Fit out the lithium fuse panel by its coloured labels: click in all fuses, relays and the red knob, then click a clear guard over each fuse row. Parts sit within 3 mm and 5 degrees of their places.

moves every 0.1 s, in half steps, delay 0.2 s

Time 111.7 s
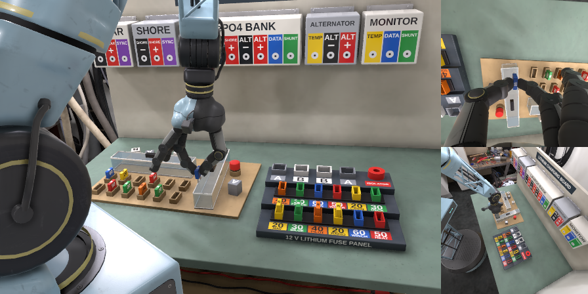C524 R487599449491600503404490526001t500488675i530600674m500512678r470597676e496437379

R613500460500498500500
R613500460
R613500460501498502500
R612500463t500534479m500447460r500499500
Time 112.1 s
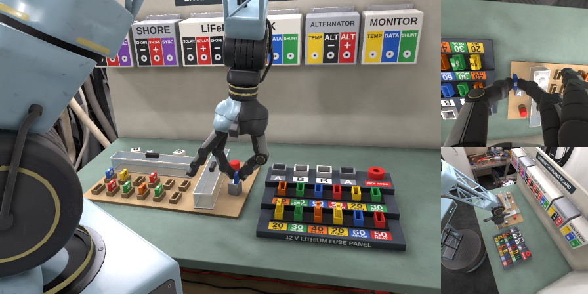C524 R507599442490599503404490525001t500488675i530600674m500512678r470597676e504438372

R614500462
R612500463
R611502461500500500500r500498500e539520465
R613502460500498500500
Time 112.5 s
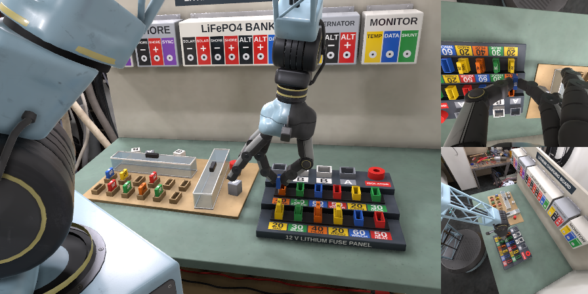C524 R530599434489599503404488524001t500488675i530600674m500512678r470596676e515442362

R614500462500498500500
R603502464
R587508469500500500500
R562514479
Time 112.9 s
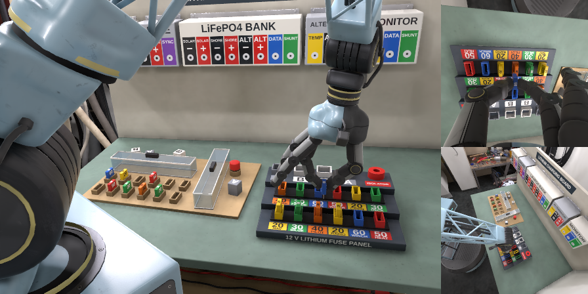C524 R553599426488599503404488523001t500488675i530600674m500512678r470594676e524446354

R536518488500500500500
R516516495
hold
hold
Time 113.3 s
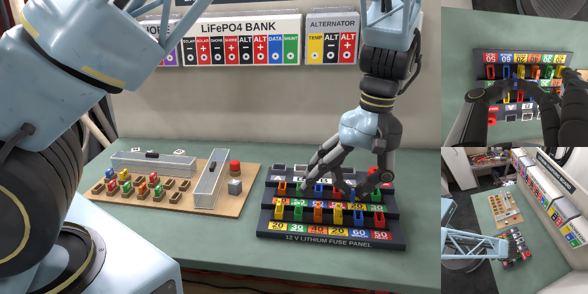C524 R564602422487599503404487523001t500488675i530600674m500512678r470594676e531452350

hold
R509506498
R520514497500500503500
R520518497
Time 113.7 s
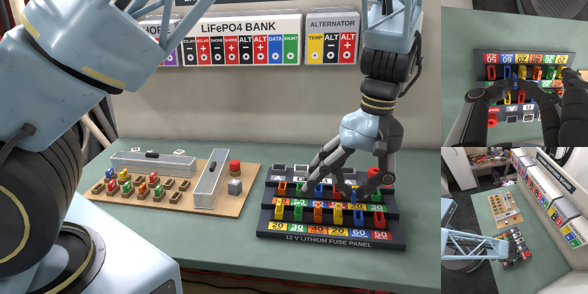C524 R565603422488599503404487523001t500488675i530600674m500512678r470594676e531452351

R513518498
R502518499
R500520500
R500520500
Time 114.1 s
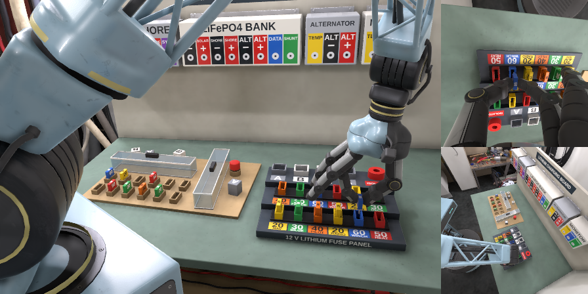C524 R568606421486599503404486523001t500488675i530600674m500512678r470594676e534456350

R500520500
R500522500
R500526500
R500532500
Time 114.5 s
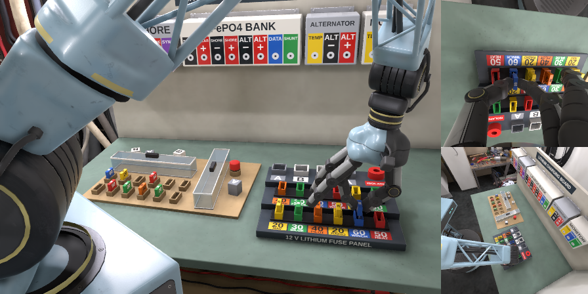C524 R568610421486599503404486523001t500488675i530600674m500512678r470594676e536458352

R499534498
R497530500
R497526500m500447462
R497514500
